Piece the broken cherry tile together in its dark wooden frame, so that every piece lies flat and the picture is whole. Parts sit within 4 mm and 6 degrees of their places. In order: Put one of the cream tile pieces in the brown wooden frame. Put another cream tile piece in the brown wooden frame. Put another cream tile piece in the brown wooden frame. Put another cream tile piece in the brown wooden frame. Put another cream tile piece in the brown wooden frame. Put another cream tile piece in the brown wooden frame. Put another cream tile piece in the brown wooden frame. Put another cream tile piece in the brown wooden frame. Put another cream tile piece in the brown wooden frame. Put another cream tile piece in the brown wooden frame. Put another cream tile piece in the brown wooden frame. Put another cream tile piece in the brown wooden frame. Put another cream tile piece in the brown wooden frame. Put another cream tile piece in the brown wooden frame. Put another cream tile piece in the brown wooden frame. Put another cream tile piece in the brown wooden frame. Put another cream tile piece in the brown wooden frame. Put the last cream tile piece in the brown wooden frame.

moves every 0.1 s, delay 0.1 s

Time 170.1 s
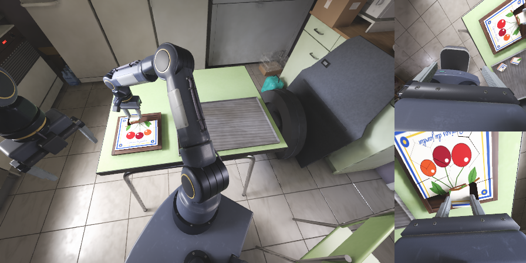C555 R410659381500600500400500492045e476567353 L415595293500600500548500588110e430533216 E440555

R487505502500491501500
R494503501500495501500
R498501500500498500500
hold
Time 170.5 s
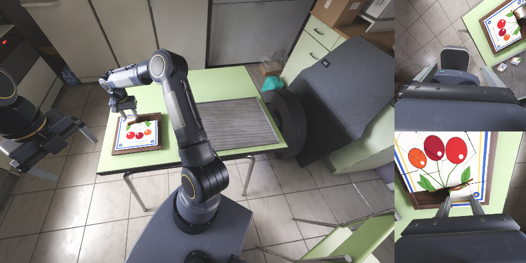C555 R406661381500600500402500483045e473570354 L415595293500600500548500588110e430533216 E440555

hold
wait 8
R501500499
R501502500
R501504500
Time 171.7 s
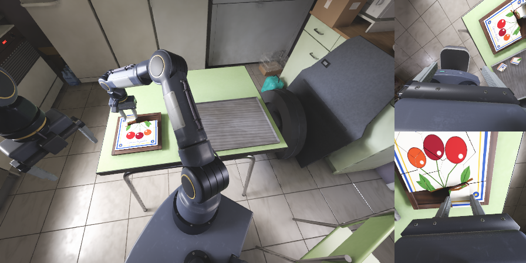C555 R406662382500600500401500483045e473571355 L415595293500600500548500588110e430533216 E440555

R500505499
R500505498
R500504497
R500503498
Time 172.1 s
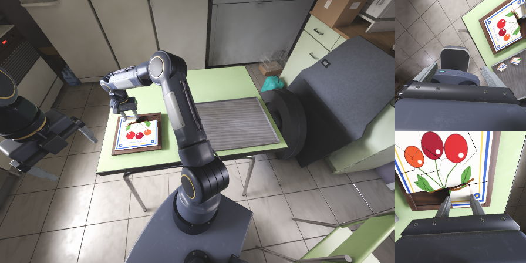C555 R406664382500600500401500483045e472572355 L415595293500600500548500588110e430533216 E440555

R500502499
hold
R500499499
hold
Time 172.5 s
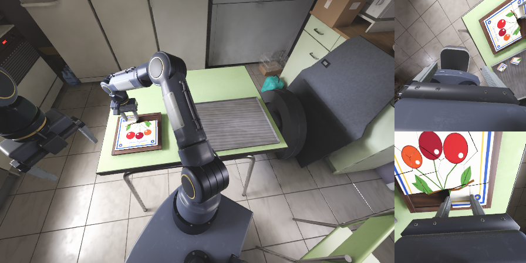C555 R406665382500600500401500483045e472572355 L415595293500600500548500588110e430533216 E440555

hold
R500499499500500500514
R500499499500500500506
hold
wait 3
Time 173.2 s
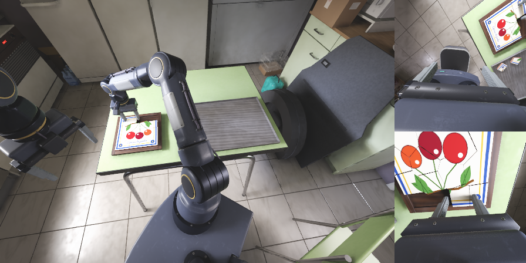C555 R406665382500600500401500483051e472572355 L415595293500600500548500588110e430533216 E440555

hold
hold
R501493498
R501487498500501500512
R506482498501505500500
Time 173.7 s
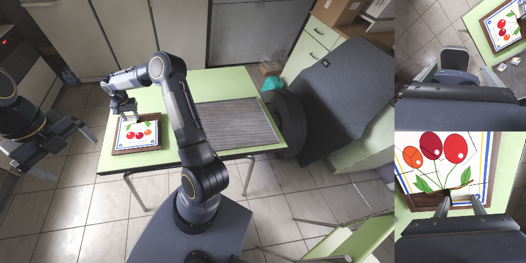C555 R406662381500600500401500484051e472571355 L415595293500600500548500588110e430533216 E440555

R512482498501511500500
R521488497500520500500
R529495496500528500500
R538498494500536500500
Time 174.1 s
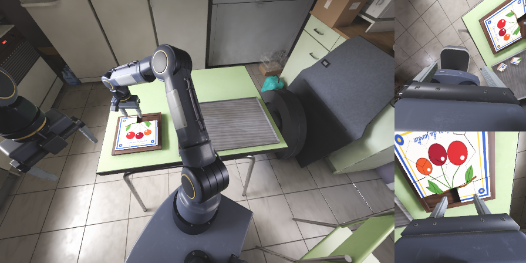C555 R416658380500600501402500517063e478564352 L415595293500600500548500588110e430533216 E440555

R543498493500541500500
R546499493500544500500
R546499493499544500500
R545499493499543500500
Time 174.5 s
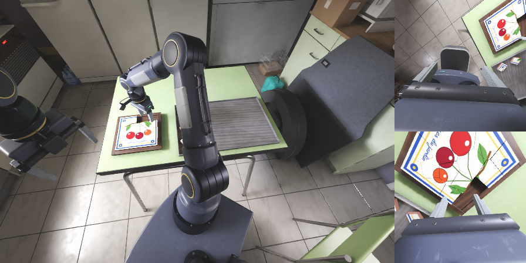C555 R436658378500600500432500574063e488554346 L415595293500600500548500588110e430533216 E440555

R546499493500544500500
R545499493500543500500
R547499494500544500500
R545499494500544500500
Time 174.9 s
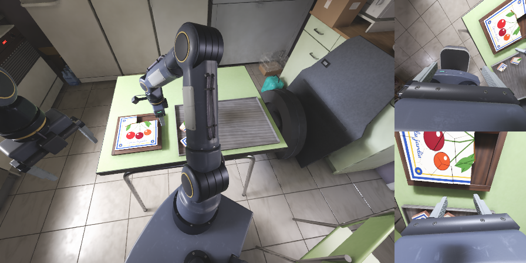C555 R453658377499600500483500599063e497546339 L415595293500600500548500588110e430533216 E440555

R543499493500542500500
R540501494499538500500
R535504495499533499500
R527506495500526499500
